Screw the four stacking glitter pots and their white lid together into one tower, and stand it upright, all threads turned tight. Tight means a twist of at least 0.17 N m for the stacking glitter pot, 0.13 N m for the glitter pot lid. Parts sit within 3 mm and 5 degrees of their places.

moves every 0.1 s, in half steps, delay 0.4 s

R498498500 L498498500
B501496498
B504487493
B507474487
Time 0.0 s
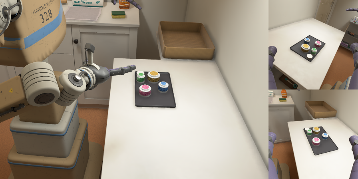C536 R490611434536524590593492465126t500426646i500574647e413612370 L500616582544518412417470452126t500575646i500426647e412606636

R499500490 L499494490 B510461481
B513450476
B515443472
B515440471
B515439470
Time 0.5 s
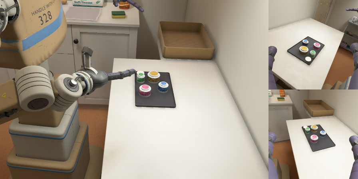C536 R489611425538525589592492462126t500426646i500574647e411612364 L504616573542518411416470455126t500575646i500426647e416606631

B514442472
B513448475
B511459480
B508470485
B504484491
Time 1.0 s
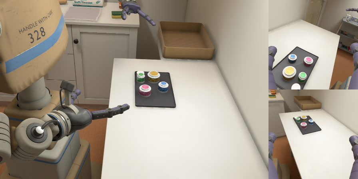C536 R485611385547524585588492453126t500426646i500574647e402612334 L515616531532518407412470464126t500575646i500426647e433606599

hold
hold
hold
hold
hold
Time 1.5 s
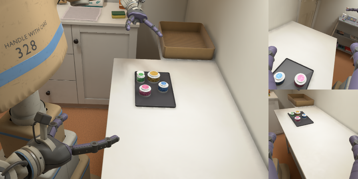C536 R481612363552524582585492448126t500426646i500574647e394612315 L519615507527518405410470468126t500575646i500426647e443606577

hold
hold
hold
E509499
E533495
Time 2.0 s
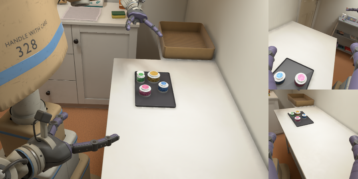C536 R481611364552524582585492448126t500426646i500574647e393612315 L519616508527518405410470469126t500575646i500426647e443606577

E566490
E597485
E613483
E611483
E587487
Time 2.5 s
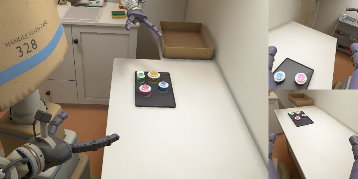C536 R481611364552524582585492448126t500426646i500574647e394612315 L519616508527518405410470469126t500575646i500426647e443606577

E553492
hold
hold
hold
hold
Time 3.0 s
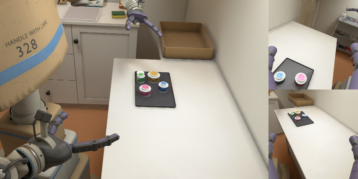C536 R481611364552524582585492448126t500426646i500574647e394612315 L519616508527518405410470469126t500575646i500426647e443606577

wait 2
R501506509501502498500t500508500i500492500 L500504500503496499500t500492500i500509500
R505518521503504497500t500512500i500488500 L504514501506490496500t500488500i500512500
R511538542505508493500t500511500i500489500 L511532504513480492500t500489500i500511500
R516554563505512493500t500508499i500490499 L517546506519468490500t500491500i500511500
R521564584506516494500t500506500i500489500 L523554508524456487500t500494500i500511500
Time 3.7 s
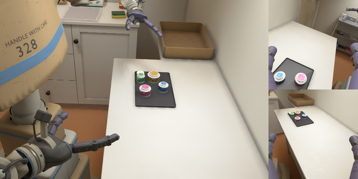C536 R481611364552524582585492448126t500426646i500574647e394612315 L519616508527518405410470469126t500575646i500426647e443606577

R522568599506520496500t500505500i500489500 L526560511527448488500t500495500i500511500
R519570602504520499500t500506500i500495500 L524562515527444495500t500495500i500511500
R515572603503520503500t500507500i500496500 L519564517525442500500t500493500i500504500
R511576601500520506500t500508500i500496500 L513568517523446508500t500492500i500504500
R508580598499518510500t500499500i500493500 L507572515519450511500t500492500i500504500
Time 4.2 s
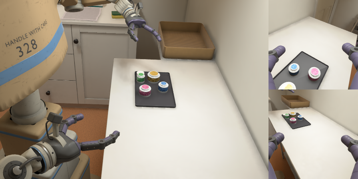C536 R486623377560518578580491441099t500441646i500557647e392625326 L524626509549527417418482446098t500559646i500444647e434613574

R506586593498514512500t500511500i500476498 L504574514514458514500t500501500i500505500
R501592587497510514500t500502500i500499500 L500576513511464517500t500490499i500522497
R499588576495508513500t500502500 L497570509509470516500t500498500i500501500
R495574562496504511500 L497558508508476513500t500497500
R496552543497502509500 L497542503506484513500
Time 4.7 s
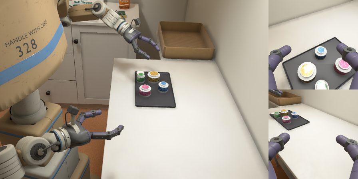C536 R491643404572519567569494428081t500450646i500548647e387641353 L530645515579543457454497411079t500548646i500453647e423626560

R498530525497502508500 L496522501504492508500
R498514512 L496510501501496503500
hold
hold
hold
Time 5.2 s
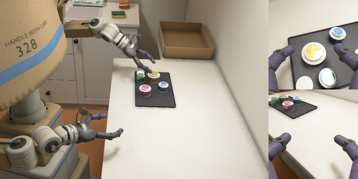C536 R491664422573528562565499424077t500452646i500546647e385645373 L530662518581556481477500403070t500545646i500458647e419636546

hold
hold
R497496497 L499492497
hold
R497496497
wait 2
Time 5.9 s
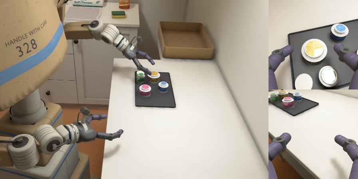C536 R491666424573530561564500423077t500452646i500546647e385645374 L530664518580557483479500402072t500545646i500456647e419637544

L503500499
L508508496
R498498499 L510520495
L510532495
L506536496
L503532497t500496500i500505500
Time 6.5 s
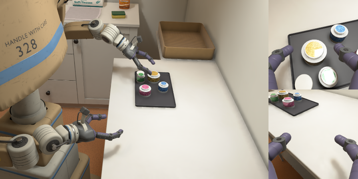C536 R491665424573530561564500423077t500452646i500546647e385645374 L530664518580557483479500402072t500545646i500456647e419637544

L499522497
L498512499t500495500
L497504501t500495500i500505500
Lt500495500i500505500
Lt500495500i500505500
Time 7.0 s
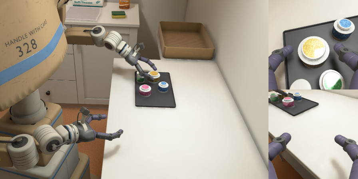C536 R491666424573530561564500423077t500452646i500546647e385645374 L533672517580557482479500402070t500544646i500457647e420639539

Lt500495500i500505500
Lt500499499i500501499
Lt500487497i500520495
Lt500474492i500538487
Lt500465487i500549478
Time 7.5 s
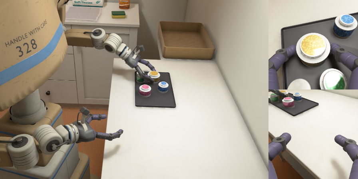C536 R491666424573530561564500423077t500452646i500546647e385645374 L533674517580557482479500402055t500536647i500464647e420640538

L499494497
L499482497t500465487i500548478
L496466494500502500500
L492444480500510500500
L487428457500520500500
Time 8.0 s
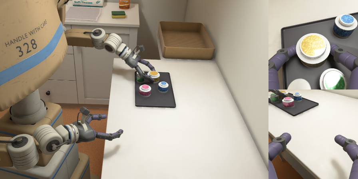C536 R491666424573530561564500423077t500452646i500546647e385645374 L533674517580557483479500402050t500534645i500467646e420640538

L483438428500534500500
L476462405500544500500
L473478391500548500500
L471488388500548500500
L472494386499550502500
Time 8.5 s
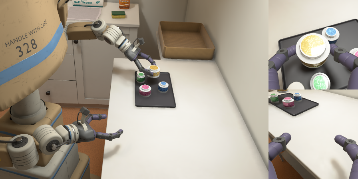C536 R491665424573530561564500423077t500452646i500546647e385645374 L531662511578557475469500405050t500533645i500466646e423638544

L473498389499550502500
L474502387498550499500
L472506386498550499500
L473512384500550500500
L476520394500548500500
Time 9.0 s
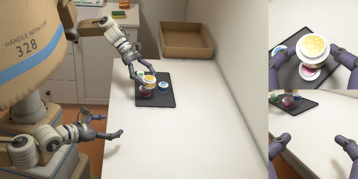C536 R491666424573530561564500423077t500452646i500546647e385645374 L525659482560558445432501426050t500533645i500466646e437636550

L481540411499550502500
L485556435499548502500
L491550465500540500500
L496536486500530500500
L499518497500516500500
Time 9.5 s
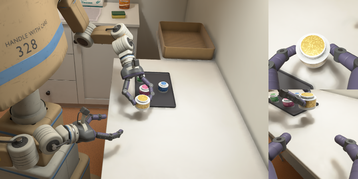C536 R491666424573530561564500423077t500452646i500546647e385645374 L518662455535557426409501458050t500533645i500466646e455638541

hold
hold
hold
hold
L498500499
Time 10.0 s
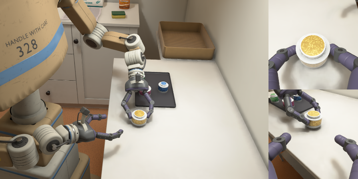C536 R491666424573530561564500423077t500452646i500546647e384645374 L516674446510558419401500488050t500533645i500466646e466636534

L498504499
L498506499
L498506499
L497508501
L497508501
L498496499
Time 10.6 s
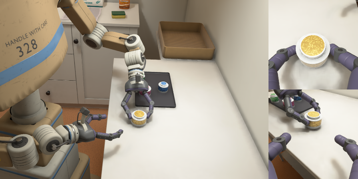C536 R491666424573530561564500423077t500452646i500546647e385645374 L516674446510558419401500488050t500533645i500466646e466636534

L498496499
hold
hold
hold
hold
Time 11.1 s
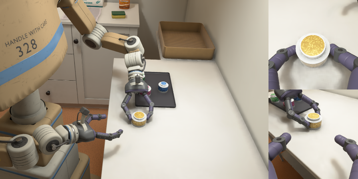C536 R491665424573530561564500423077t500452646i500546647e385645374 L516675446510557419401500488050t500533645i500466646e466636534

Lt500471490i500543482
Lt500487498i500519496
Lt500501500i500499500
Lt500503500i500497500
L497490501t500504500i500496500
L499482504501500498500t500509500i500492500
L500474517505504493500
L503468533511512487500t500505500
L506466544524524474500i500498500e542462536
L507470547532534464500t500499500i500501500e560440546
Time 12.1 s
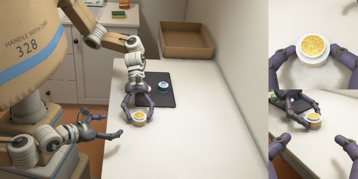C536 R491666424573530561564500423077t500452646i500546647e385645374 L516675446510558419401500488057t500537646i500463646e466636534

L507472551537542462500t500491500i500512499e570422548
L507474553539546463500t500497500i500503500e573412540
R503500503 L509474554540550465500t500489499i500516498e569410526
R509504510 L507476553539552467500t500502500i500496500e563410514
R521510518 L509476554540556472500i500495501e558414503
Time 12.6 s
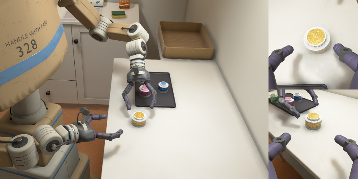C536 R491666424573530561564500423077t500452646i500546647e385645374 L518668455509568427402519505071t500544646i500457646e473628542

R531516528 L507478553538556475500i500492501e553416493
R538518530 L509480554540558478500e546420489
R536516530 L509482554538560482500e540424482
R532516528 L507486553539562486500e536428477
R526512524 L506492549537562490500e531436471
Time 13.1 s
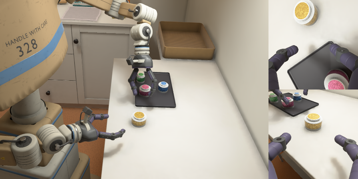C536 R494667426573529562564500424077t500452646i500546647e387645376 L520663470506587451426536556059t500539646i500463646e490606549

R518508515 L506510538536562494500e532444458
R510504508 L502524524532556499500e532454445
R503500503 L500524511523542500500e523468453
R500498500 L499518504515528499500e515484463
L496508501509512499500e507494479
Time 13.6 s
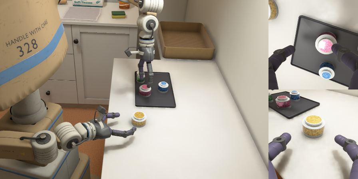C536 R503672433573529562564500424077t500452646i500546647e397646382 L522660484503598478469522592064t500540646i500460647e500586545

Le503496491
hold
hold
hold
hold
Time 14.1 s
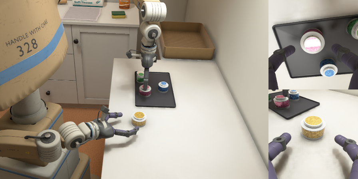C536 R505673435573529562564500424077t500452646i500546647e399646382 L523665490500600500508500600064t500541646i500460647e505579536

L496498499
hold
L496498499
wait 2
R503500503 L497502497
R511502510 L497508497e503498492
R522506521 L497518497e503496491
R531510528 L499526496e505498485
R534510531 L499528497e505502487
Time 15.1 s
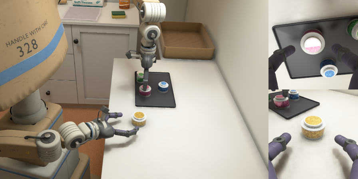C536 R505673435573530561564500423077t500452646i500546647e399646382 L523666490500600500508500600064t500541646i500460647e505578535

R529510525t500505500i500495500 L499522497t500495500i500505500e504504489
R517506517 L496514499
R509502510 L496506499t500495500i500505500
R503500503t500504500i500495500 L496502499t500495500i500505500
Rt500504500i500495500 Lt500495500i500505500
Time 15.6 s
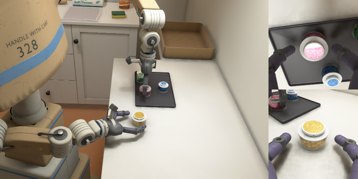C536 R513676442573529562564500424077t500452646i500546647e406646386 L523672489500600500508500600064t500540646i500460647e506578533

Rt500504500i500495500 Lt500495500i500505500
Rt500505500i500495500 Lt500495500i500505500
Rt500505500i500495500 Lt500494499i500509498
Rt500505500i500495500 Lt500482495i500528491
Rt500501500i500499500 Lt500470488i500544480
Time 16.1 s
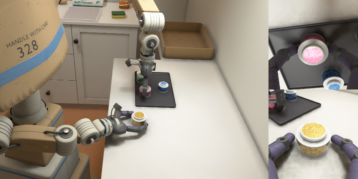C536 R515677444573529561564500423062t500460646i500539647e410645388 L523674489500600500508500600049t500532646i500467647e506579532

Rt500513497i500481496 Lt500467486i500547477
Rt500526492i500463487 Lt500466486i500547477
Rt500535487i500451477
L498494499
Rt500535487i500451477 L498486495
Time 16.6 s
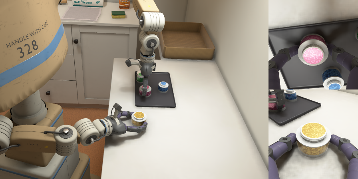C536 R515677444573530561564500423055t500464647i500535647e410646388 L523674489500600500508500600043t500530645i500470646e506579532

L495474485500498500500
Rt500534487 L490468456500488500500
L486466425500472500500e513480439
L483470403500442500500e515480414
L481474396500418500500e511470402
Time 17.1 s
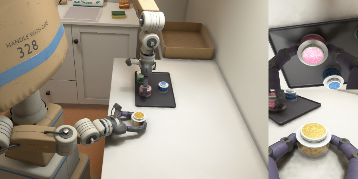C536 R515677444573530561564500423050t500466646i500533646e410646388 L523673488500600500507500600043t500529645i500469646e506579532

L479478395500404500500e503476399
L481476398500400500500e496480401
L481484402498400499500e492494408
L484490414498408499500
L487498440498430499500
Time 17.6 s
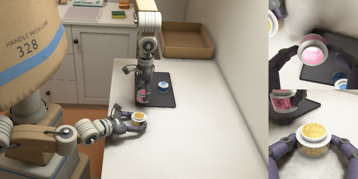C536 R515677444573529561564500423050t500467645i500534646e410645388 L520666467500600500461500592043t500529645i500469646e509574515

L492506468500456500500
L498504489500478500500
L497500497
L497498501499500497500
hold
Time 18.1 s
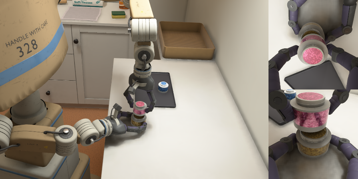C536 R515677443573529561564500423050t500467645i500534646e410645388 L516664445500600500408500539043t500529645i500469646e507573494

hold
hold
hold
L499496502
hold
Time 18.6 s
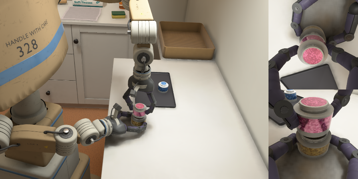C536 R515677444573530561564500423050t500467645i500534646e410645388 L516665444500600500406500533043t500529645i500469646e506574492

hold
L497498501
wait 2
L496500499
L496502494
L496506494
L497508497
L497506501
L497504501500504500500
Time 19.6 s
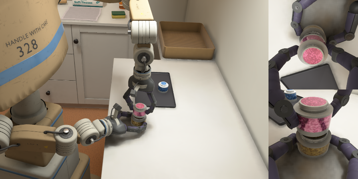C536 R515677444573530561564500423050t500467645i500534646e410645388 L516665445500600500406500533043t500529645i500469646e506575492

L497500501500524500500
L497500501500550500500
L497500503500580500500e500484494
L497500503500606500500
L499500504500616500500
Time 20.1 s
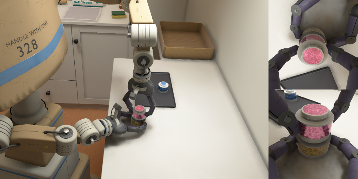C536 R515677444573530561564500423050t500467645i500534646e410645388 L516667444500600500406500534043t500529645i500469646e506576491

L499500502500616500500e498474489
L499500502500618500500
L499500502500618500500
L499500502500618500500
L500500500500620500500
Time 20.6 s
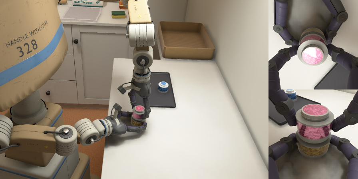C536 R515677444573530561564500423050t500467645i500534646e410645388 L516667444500600500455500589043t500529645i500469646e506572490

L500500500500618500500
L500500500500620500500e496496492
L500500500500618500500e502506501
L500500500500620500500e502510501
L499500497500618500500
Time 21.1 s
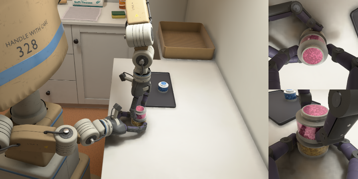C536 R515677443573530561564500423050t500467645i500534646e410645388 L516667445500600500557500582043t500529645i500469646e504565488

L499500497500618500500e501504498
L497500497500618500500e502508501
L497500497500616500500e502508501
L497500497500618500500
L496500499500618500500e496502492
